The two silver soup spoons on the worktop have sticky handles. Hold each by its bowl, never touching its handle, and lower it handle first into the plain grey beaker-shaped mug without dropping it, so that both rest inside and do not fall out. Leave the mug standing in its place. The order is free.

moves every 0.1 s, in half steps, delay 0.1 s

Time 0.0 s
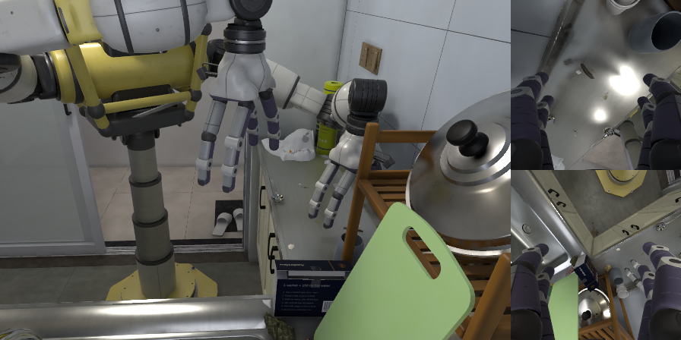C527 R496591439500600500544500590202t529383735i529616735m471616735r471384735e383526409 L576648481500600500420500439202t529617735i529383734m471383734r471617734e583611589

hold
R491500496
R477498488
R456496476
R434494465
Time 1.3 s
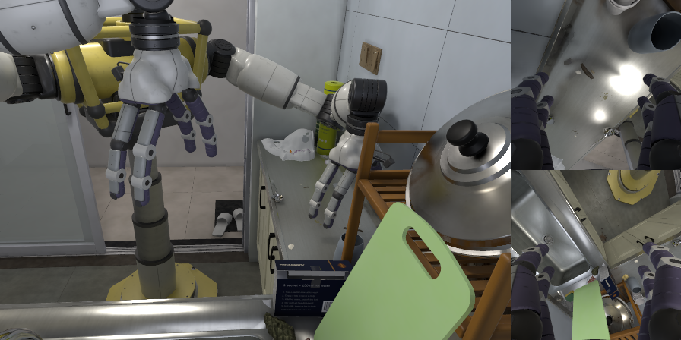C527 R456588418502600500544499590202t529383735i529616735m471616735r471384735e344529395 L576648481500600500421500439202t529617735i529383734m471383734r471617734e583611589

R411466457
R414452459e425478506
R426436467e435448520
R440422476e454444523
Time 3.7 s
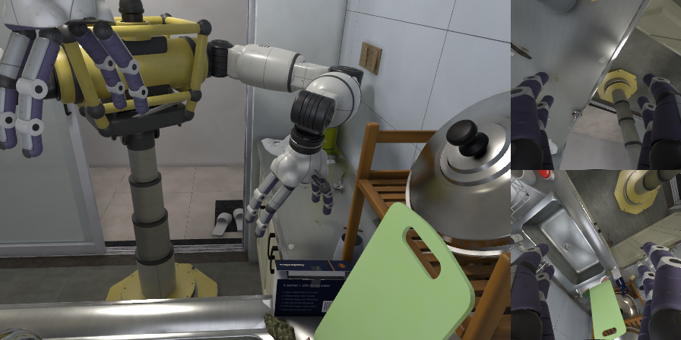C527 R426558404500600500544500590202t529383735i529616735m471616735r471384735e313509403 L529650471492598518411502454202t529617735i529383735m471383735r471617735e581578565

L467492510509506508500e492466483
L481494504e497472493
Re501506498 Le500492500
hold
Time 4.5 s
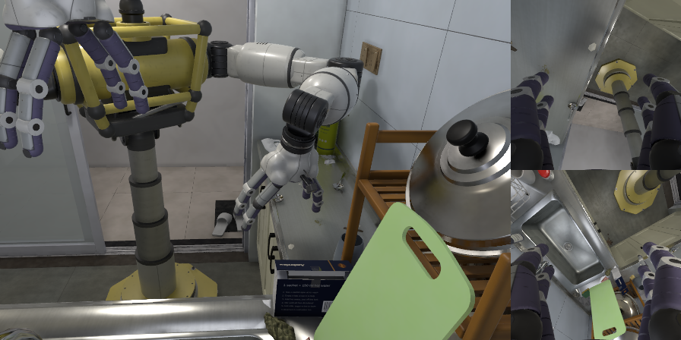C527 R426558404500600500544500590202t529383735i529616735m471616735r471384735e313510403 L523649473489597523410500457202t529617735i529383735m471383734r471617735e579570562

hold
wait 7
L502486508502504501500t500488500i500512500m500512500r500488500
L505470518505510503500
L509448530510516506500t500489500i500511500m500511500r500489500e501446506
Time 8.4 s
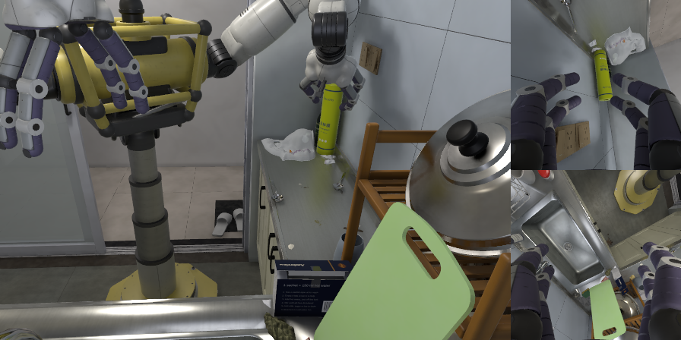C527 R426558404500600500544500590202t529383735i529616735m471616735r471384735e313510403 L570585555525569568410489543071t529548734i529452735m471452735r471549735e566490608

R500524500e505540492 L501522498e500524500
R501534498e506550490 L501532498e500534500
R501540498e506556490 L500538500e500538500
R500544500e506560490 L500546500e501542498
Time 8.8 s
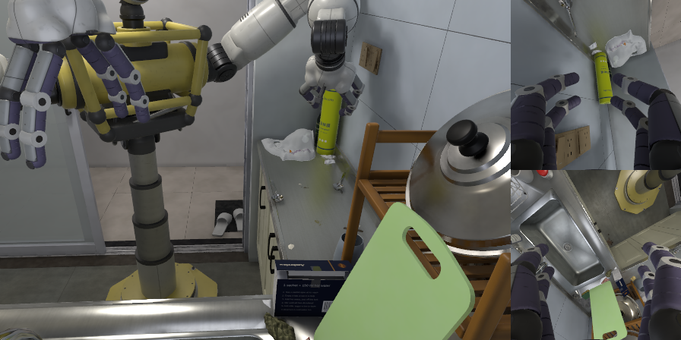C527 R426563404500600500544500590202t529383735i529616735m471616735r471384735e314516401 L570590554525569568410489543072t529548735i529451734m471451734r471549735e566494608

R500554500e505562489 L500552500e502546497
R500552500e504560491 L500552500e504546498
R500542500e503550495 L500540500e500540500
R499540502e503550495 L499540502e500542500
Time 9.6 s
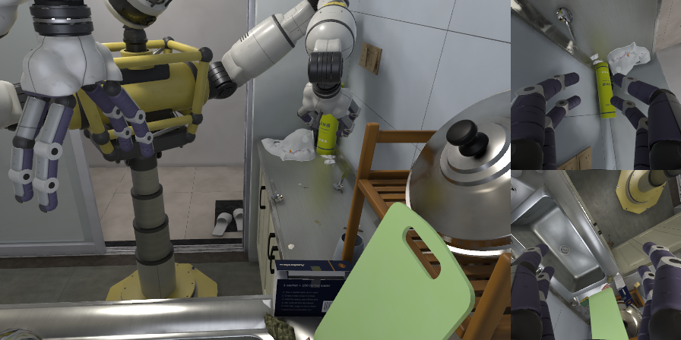C527 R426583404500600500544500590202t529383735i529616735m471616735r471384735e316540398 L570610554525569568410489543072t529548735i529451734m471451734r471549735e567513608

R500544500e503552495 L500542500e500542500
R501546498e506552494 L501544498e500544500
R501546498e506552494 L500544500e503546499
R500540500e506550494 L500542500e503542499
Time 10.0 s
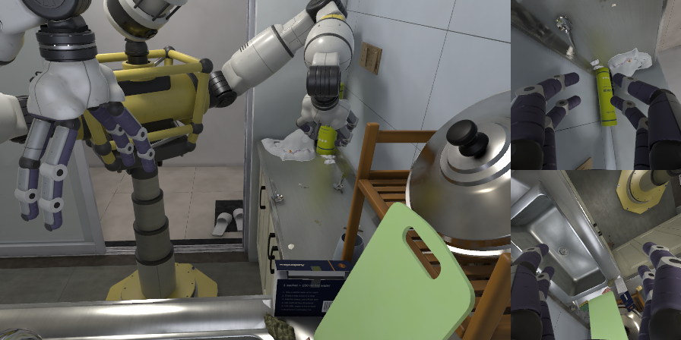C527 R426592404500600500544500590202t529383735i529616735m471616735r471384735e316551397 L570619554525569568410489543072t529548735i529451734m471451734r471549735e567522608

R500538500e505546496 L500538500e500538500
R500542500e505550496 L500542500e501542498
R500546500e506552494 L500544500e503544499
R500544500e504552493 L502546501e504544498
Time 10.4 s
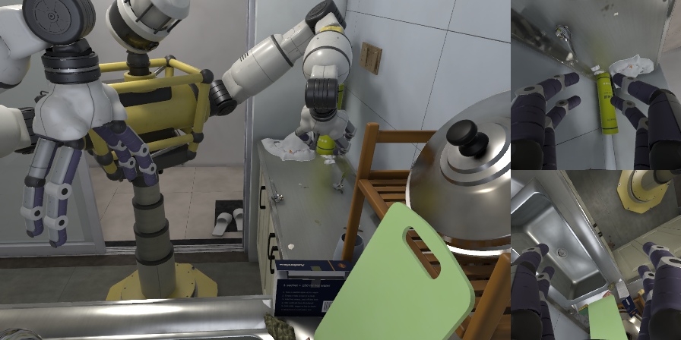C527 R426601404500600500544500590202t529383735i529616735m471616735r471384735e317561396 L570628554525569568411489543072t529548735i529451734m471451734r471549735e567531608

R500540500e506548494 L500540500e501540498
R500540500e506548494 L500538500e501540498
R500542500e506550494 L500542500e501542498
R500542500e507552493 L500542500e503542499
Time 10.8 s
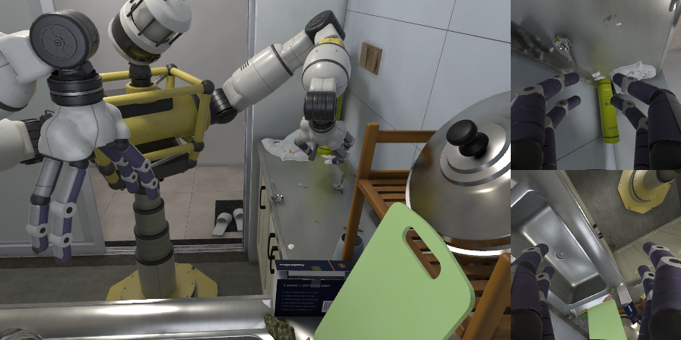C527 R426610404500600500544500590202t529383735i529616735m471616735r471384735e318572395 L570637554525569568411489543072t529548735i529451734m471451734r471549735e568540607

R500542500e507552493 L500542500e504542498
R501540498e507548493 L501540498e503540499
R500538500e507548493 L500538500e503540499
R500538500e510550492 L499536502e503540499
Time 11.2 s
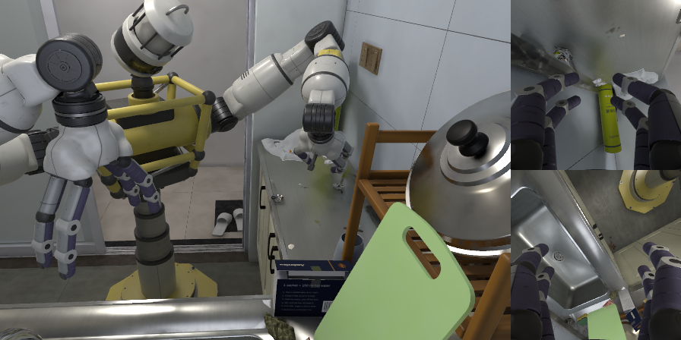C527 R426619404500600500544500590202t529383735i529616735m471616735r471384735e319583393 L570646554525569568410489543072t529548735i529451734m471451734r471549735e568549607

R500534500e510550492 L500534500e502538501
R500524500e512542493 L500526500e499532502
R499514502e508526495 L499514502e499518502
R499504502
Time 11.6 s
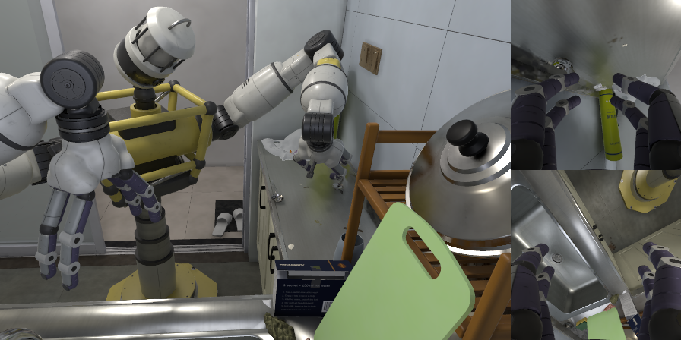C527 R426625404500600500544500590202t529383735i529616735m471616735r471384735e321593392 L570652555525569568411489543072t529548735i529451734m471451734r471549735e569556608

hold
hold
hold
hold
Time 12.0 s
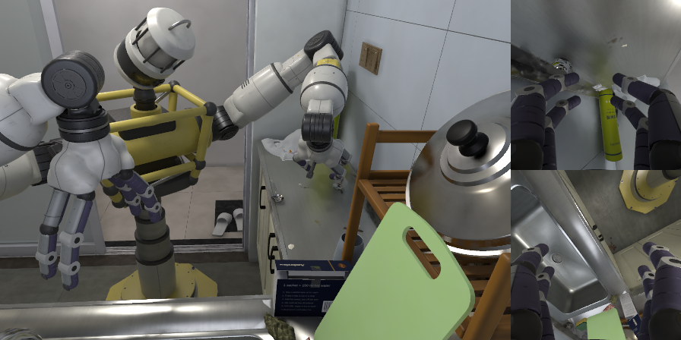C527 R426625404500600500544500590202t529383735i529616735m471616735r471384735e321594392 L570652555525569568410489543072t529548735i529451734m471451734r471549735e569557608

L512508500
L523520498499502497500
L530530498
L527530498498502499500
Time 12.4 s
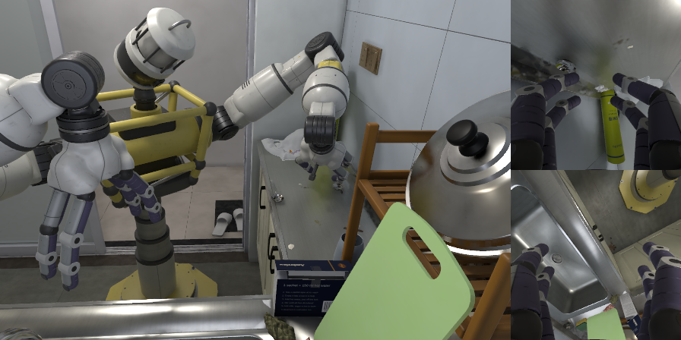C527 R426625404500600500544500590202t529383735i529616735m471616735r471384735e321594392 L573655554526569568411490544072t529548735i529451734m471451734r471549735e569558608

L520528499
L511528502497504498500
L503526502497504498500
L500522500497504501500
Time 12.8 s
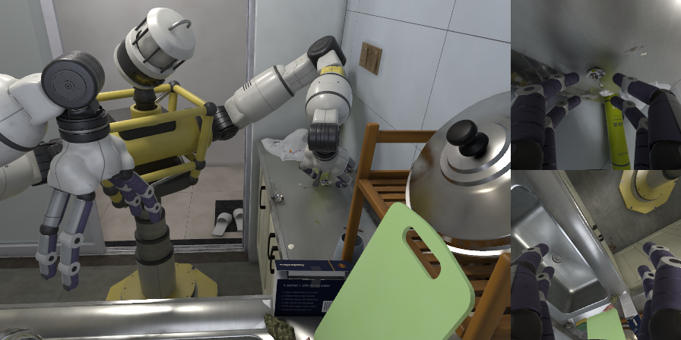C527 R426625404500600500544500590202t529383735i529616735m471616735r471384735e321594392 L577661554527570567411491545072t529548735i529451734m471451734r471549735e572562608

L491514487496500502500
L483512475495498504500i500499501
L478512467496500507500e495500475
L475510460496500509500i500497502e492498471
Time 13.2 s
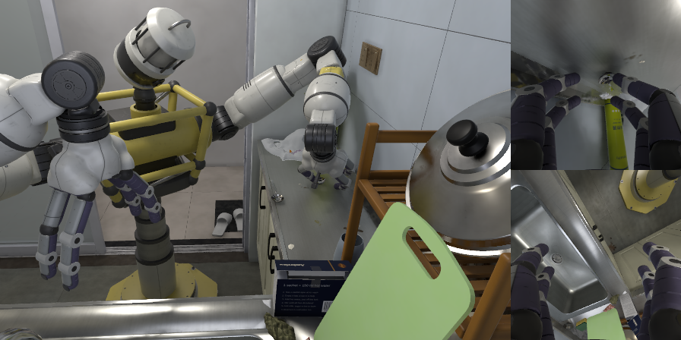C527 R426625404500600500544500590202t529383735i529616735m471616735r471384735e321594392 L575662551527571565411494545069t529548735i529453733m471451734r471549735e572562607

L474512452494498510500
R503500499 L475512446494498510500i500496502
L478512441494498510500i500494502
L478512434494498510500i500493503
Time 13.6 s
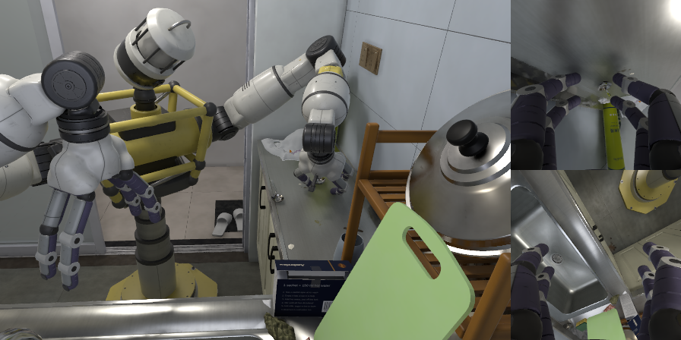C527 R426625404500600500544500590202t529383735i529616735m471616735r471384735e321595392 L570662541524575562410494543068t529548735i529455733m471451734r471549735e570561600

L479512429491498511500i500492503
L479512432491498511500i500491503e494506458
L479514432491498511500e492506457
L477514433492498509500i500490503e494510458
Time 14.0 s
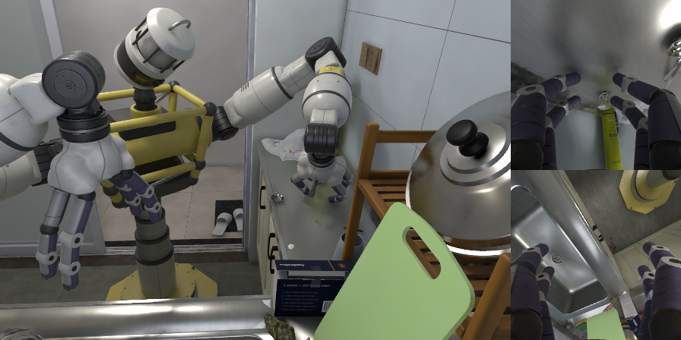C527 R426625404500600500544500590202t529383735i529616735m471616735r471384735e322594392 L566662527520580557409493541068t529548735i529454734m471451734r471549735e568561591

L472516444492498509500e496510466
L468516458492500509500i500490503
L465516477i500490503
L463516495497502508500i500492502
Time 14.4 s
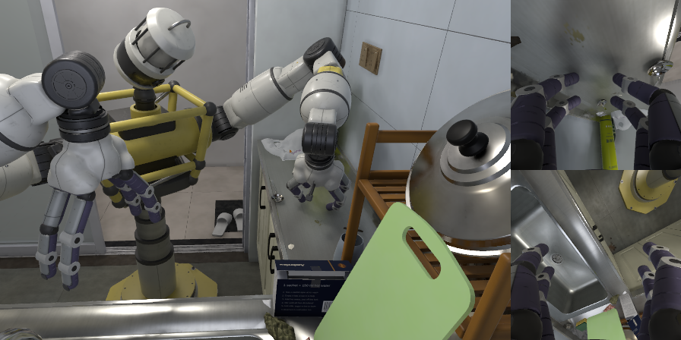C527 R426625404500600500544500590202t529383735i529616735m471616735r471384735e322594392 L560662516517583552408495539073t529548735i529450735m471451734r471549735e566561584

L465516503
L470516507i500500501
L482504503502502511500i500506501
L496490502503502514500i500512500
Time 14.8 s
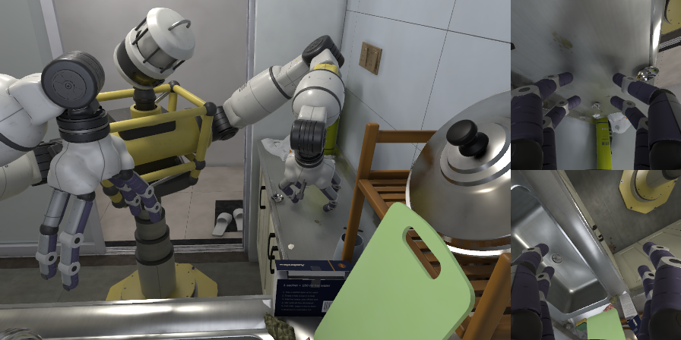C527 R426625404500600500544500590202t529383735i529616735m471616735r471384735e321594392 L554662516518585550408497539086t529548735i529437736m471451734r471549735e564559584

L513480501501502510500i500512499
L527474496497500505500t500495490i500507498m500505490r500495490e503496518
L538484489494500498500i500508490
R498502499 L548496488492500495500t500496490i500506489m500504490r500496490
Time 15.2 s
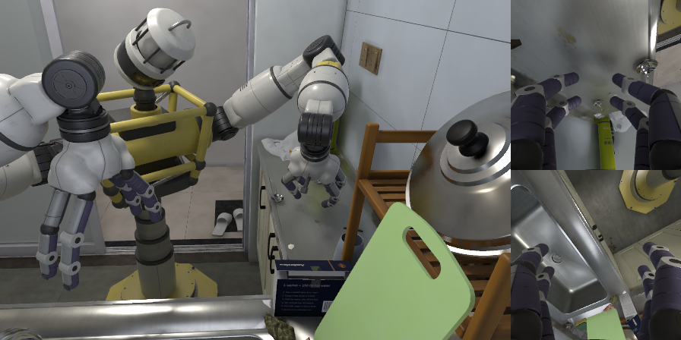C527 R426625404500600500544500590202t529383735i529616735m471616735r471384735e322594392 L557658515515586548408494540069t529545730i529451735m471455730r471545730e565559587

L547502490492500495500t500496491i500504490m500504491r500497490
L535500494493504496500i500503490m500503493
L517500496500520504500t500498501i500502500m500503500r500498500
L504502498506542516500t500495501i500509499m500508499r500492500e512512503
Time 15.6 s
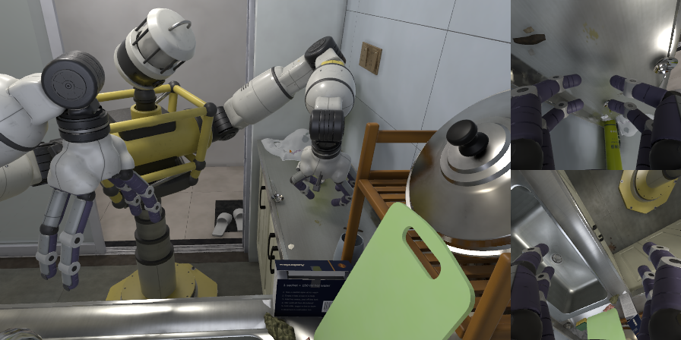C527 R426625404500600500544500590202t529383735i529616735m471616735r471384735e321595392 L566658513518588543409498542056t529540718i529459721m471460718r471540718e567560591

L500502500513564528500t500500499i500501497m500500499r500500499
L500500500517580537500t500499502i500505496m500504497r500495496e523530501
L500502500519584541500t500497501i500508494m500507495r500492494
L500502500521586542500t500501498i500497499m500497500r500503500e523536498
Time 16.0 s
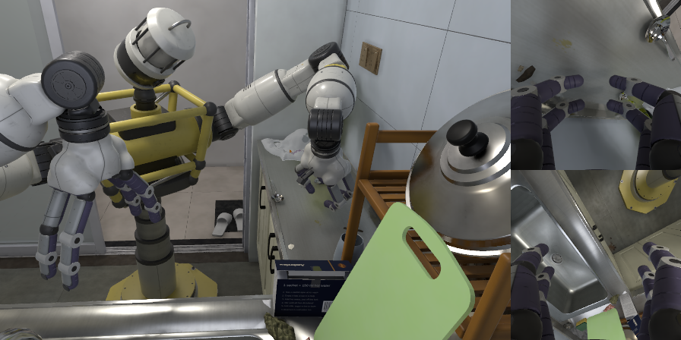C527 R426625404500600500544500590202t529383735i529616735m471616735r471384735e321594392 L566658513519589542444474579051t529539721i529463719m471463718r471537717e571565592

L500502500521588542500m500495500r500505501
R500500500 L500502500521586542500r500508502e519532496
L500502500519584541500i500497500
L500502500519586541500e517530496
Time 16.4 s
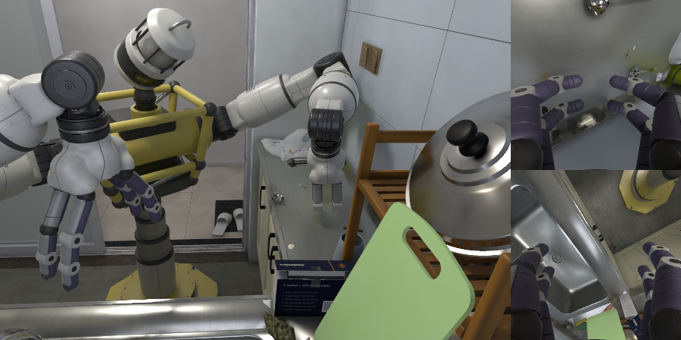C527 R426625404500600500544500590202t529383735i529616735m471616735r471384735e321595392 L566658513518589543514455588054t529540718i529460718m471460717r471539717e576573592

L500502500520586539500
L500500500521586542500e513528491
L500500500521586542500
L500502500518582538500e510522495
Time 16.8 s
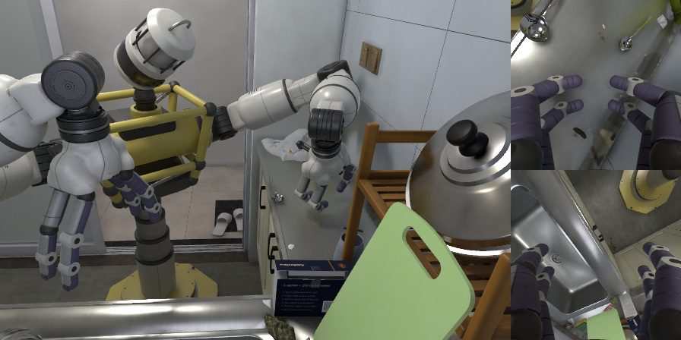C527 R426625404500600500544500590202t529383735i529616735m471616735r471384735e321595392 L566658513518589543577460550054t529540718i529460718m471460717r471540717e580580591

L499502502518582538500e504510498
L497500501518580538500e499500497
L500502500517576537500e497494498
L501502498514564530500e490480501
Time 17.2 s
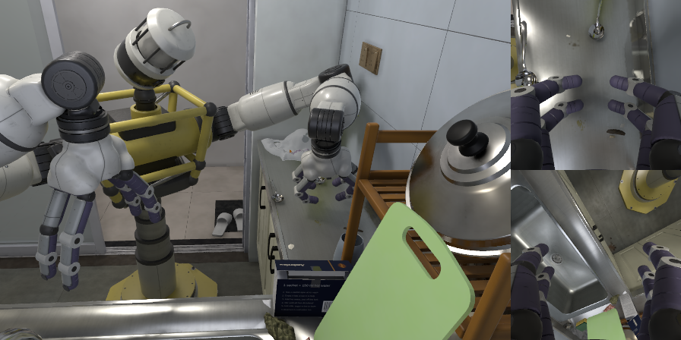C527 R426625404500600500544500590202t529383735i529616735m471616735r471384735e321595392 L566658513518588543598485489054t529540718i529460718m471460717r471540717e582583591

L500500500510548521500e482464503
L498498499505526510500
hold
hold
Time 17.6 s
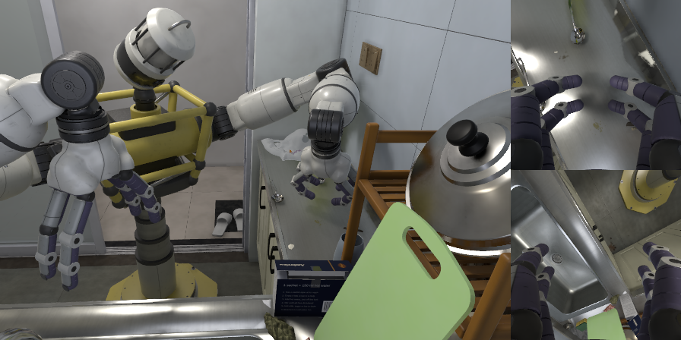C527 R425625404500600500544500590202t529383735i529616735m471616735r471384735e321594392 L566658513519588543591501459054t529540718i529460718m471460717r471540717e579578591

hold
L496494517504498498500t500502503i500495510m500495510r500505510e487474509
L496490536508500498500t500509516i500494514m500494514r500505514e477452514
L491484554512500496500e468438520
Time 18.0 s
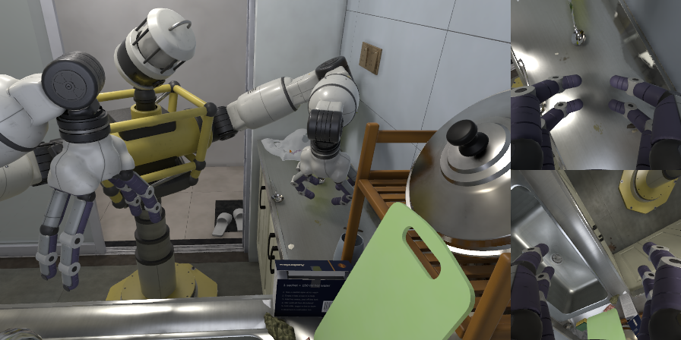C527 R426625404500600500544500590202t529383735i529616735m471616735r471384735e321595392 L566658515519587545592500460059t529541720i529457723m471457723r471544723e578576591

L491480570518498495500i500494509m500494509r500506509e472446522
L489482581520498494500i500496504e480464523
L489484588522498495500r500504503e474456526
L489488588521498497500t500501500e479462529
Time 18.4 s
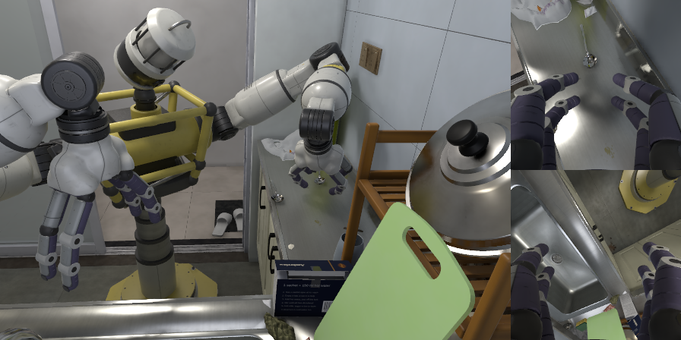C527 R426625404500600500544500590202t529383735i529616735m471616735r471384735e321595392 L564654531522580555592502461074t529549734i529449734m471449734r471551735e573566596

L487492587519498496500t500502501e489476531
L491504584516498498500e499490535
L491510584514498500500e501494536
L490516579513498501500e503498535
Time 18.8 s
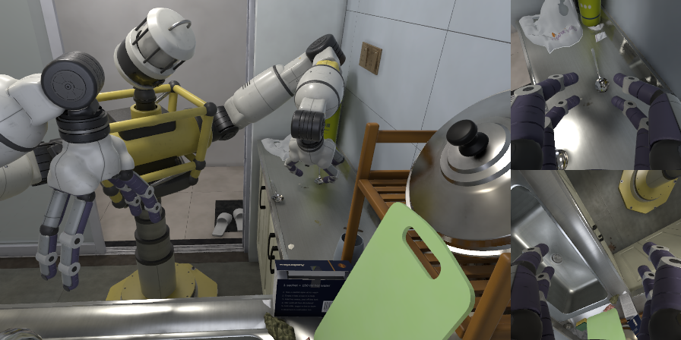C527 R426625404500600500544500590202t529383735i529616735m471616735r471384735e321595392 L561653550524573564592504462076t529551735i529449734m471449735r471551735e570560605

L493522567512496500500e508506529
L495530544509496501500e510512514
L498534522e510514499
L499534509
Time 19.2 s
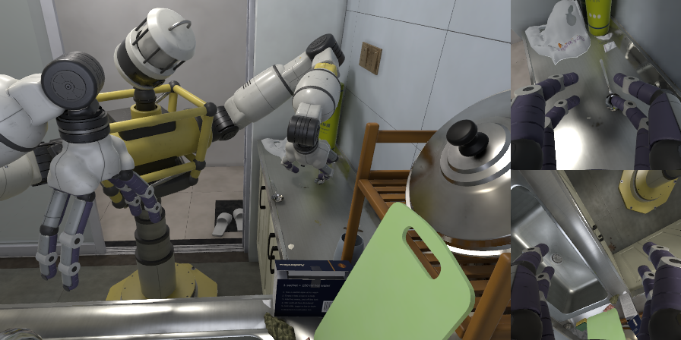C527 R426625404500600500544500590202t529383735i529616735m471616735r471384735e321595392 L560658563523569569593506463076t529551735i529449734m471449735r471551735e571560611

L501528503502500501500
L499522502
hold
Lr500504502
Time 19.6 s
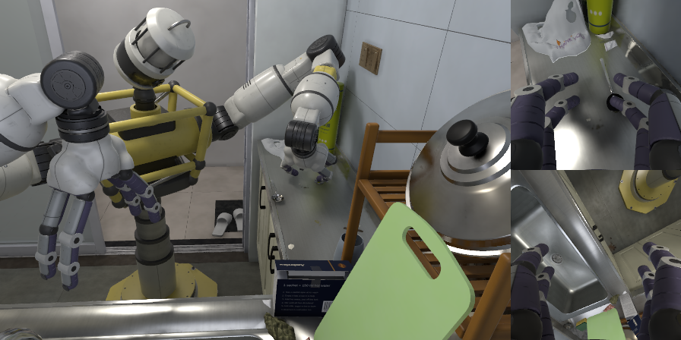C527 R426625404500600500544500590202t529383735i529616735m471616735r471384735e321594392 L560661563525568569593503463076t529551735i529449734m471449735r471547733e572561610

Lr500506502
L500514500
L500502500r500507503
L502488501t500494493i500506493m500506492r500497490
L511480505504498505500t500489485i500512481m500512480r500489478
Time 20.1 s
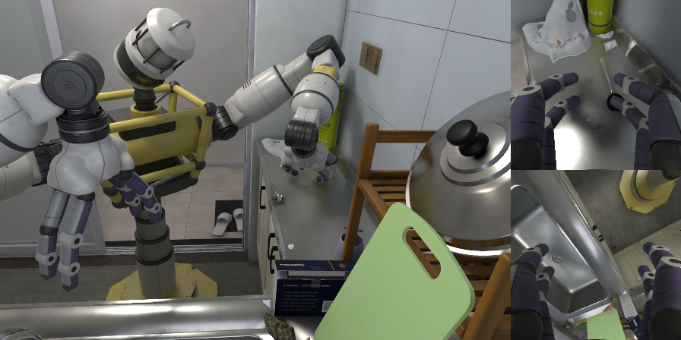C527 R426625404500600500544500590202t529383735i529616735m471616735r471384735e321595392 L560661563524568569593504463076t529551735i529450734m471449735r471549734e572561611

L520478510502494501500t500488479i500513477m500513477r500487477e494492513
L529488514502492497500t500489483i500510484m500511484r500489487e494488517
L537500517502492494500t500492490i500503493m500503493r500497496e497494515
L543506518502490494500i500503498m500503498r500497499e500500514
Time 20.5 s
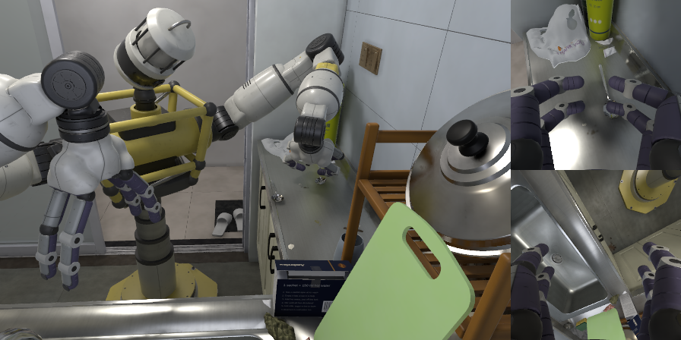C527 R426625404500600500544500590202t529383735i529616735m471616735r471384735e321594392 L564657566521568571595504468045t529535713i529465711m471465711r471535711e571560614

L542508520503490492500i500504499m500504499r500497499e501500513
L532514516502494494500t500499502i500503499m500503499r500497499e505506508
L524522511502496494500t500501504i500511496m500511496r500488496e506508502
L514530504t500499499i500501500m500501500r500499500
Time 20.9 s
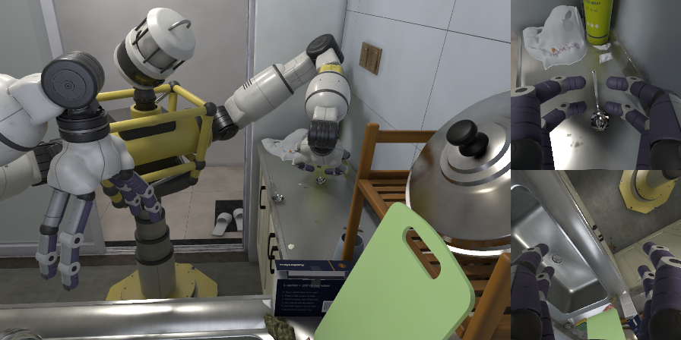C527 R426625404500600500544500590202t529383735i529616735m471616735r471384735e321594392 L572660570518566573597502475038t529532712i529468710m471468710r471531710e572561618

L504532500
L500530500
L500526500m500498501
L500516500
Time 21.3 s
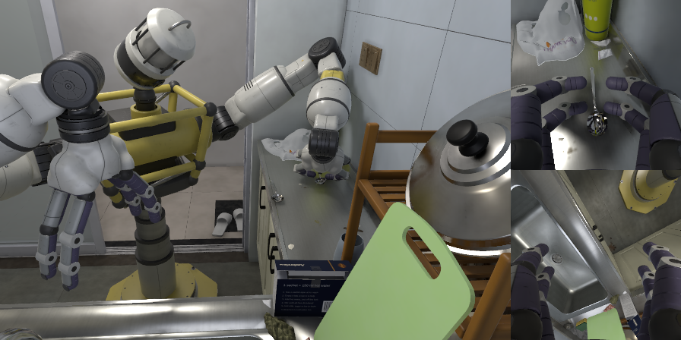C527 R426625404500600500544500590202t529383735i529616735m471616735r471384735e321595392 L573666570519565574597500475036t529531710i529470710m471470710r471530710e574564616

hold
Lr500501501
Lm500499501
Lt500496500i500503500m500503501r500497501
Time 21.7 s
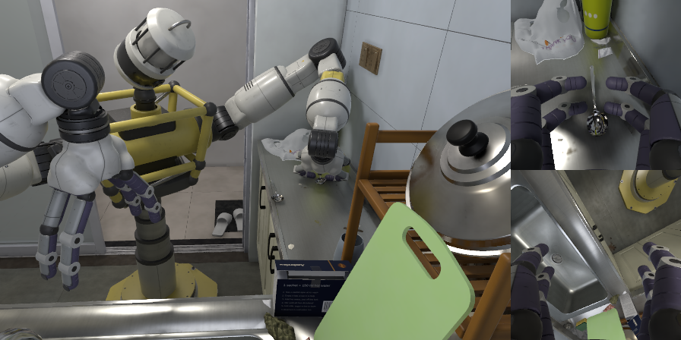C527 R426625404500600500544500590202t529383735i529616735m471616735r471384735e321594392 L573667570519566573597500475036t529531710i529469710m471470710r471530710e575564616

L498504492t500496499i500504498m500503499r500497499
L496502483t500493497i500510496m500510496r500490496
L495502475500500500500t500490495i500516493m500515493r500484493e492492471
L493500467t500492497i500513495m500513495r500487495e492490469
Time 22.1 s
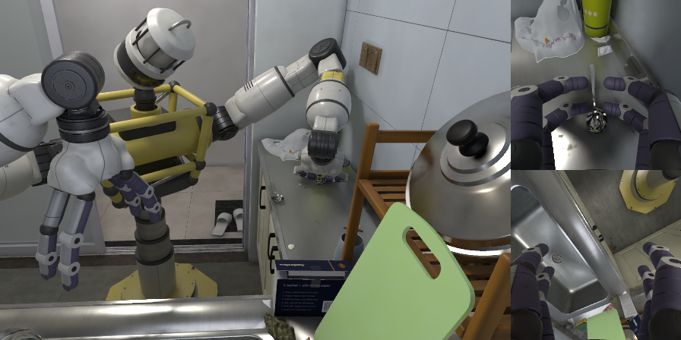C527 R426625404500600500544500590202t529383735i529616735m471616735r471384735e321595392 L573667568519566573597500475024t529525708i529476708m471475708r471525708e575564614

L489498450494498501500t500504503i500494504m500495504r500506504e492492461
L490500439492496502500m500489506e491496459
L489502431492496502500m500489506e491498454
L488502430492498502500r500504502e491500454
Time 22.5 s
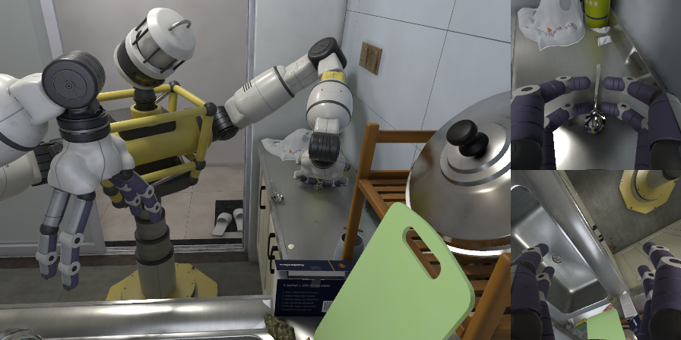C527 R426625404500600500544500590202t529383735i529616735m471616735r471384735e321594392 L571667557517568571597500477026t529526710i529475710m471475709r471525709e573563606

L488502430489498502500e493500460
L488504430486498503500r500501501e492500464
L489506431486496503500e493502467
L489506431486496503500e493502470
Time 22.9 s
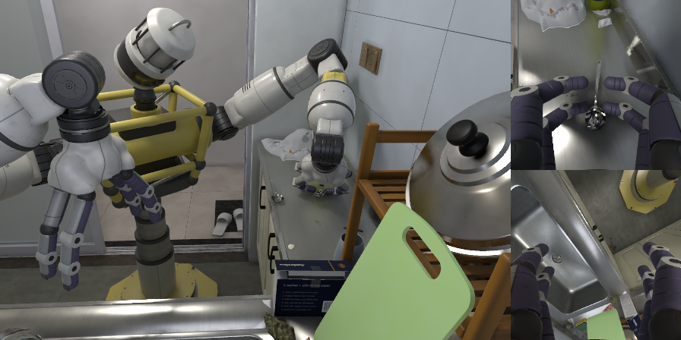C527 R426625404500600500544500590202t529383735i529616735m471616735r471384735e321594392 L568667542514573566598500479029t529527710i529473710m471473710r471527710e571563596

L489506431486498503500
L488506430484498502500m500499501
L488506430484498502500
L489506431484498502500r500501501e491502470
